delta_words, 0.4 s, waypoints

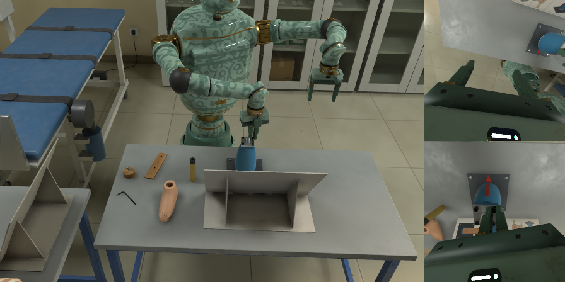R 182 963 1238, 1 100 0, 98 -1 21, 9. L 449 805 1289, 0 100 -1, -100 0 3, 85. Base. Camera 1868, 1 62 78, 100 -1 0

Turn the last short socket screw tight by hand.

R up 2 cw 17 open 13 L right 1 down 1 ccw 1 B500499500
